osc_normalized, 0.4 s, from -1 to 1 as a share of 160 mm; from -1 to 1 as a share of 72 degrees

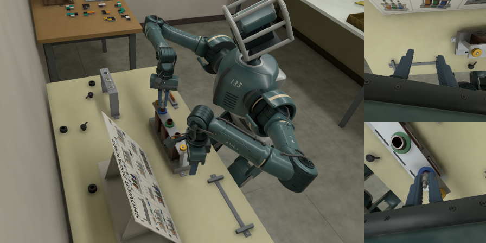R 358 -82 178, 8 19 -98, 91 -42 0, 12. L 400 290 231, 0 -1 -100, -30 -95 0, 44. Base. Camera 724 798 995, -34 -64 -69, -92 39 9

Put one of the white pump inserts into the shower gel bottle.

[-0.001, -0.001, -0.036, 0.000, 0.000, 0.000, 1.00, 0.000, 0.000, 0.000, 0.000, 0.000, 0.000, 0.21, 0.000, 0.000, 0.000]
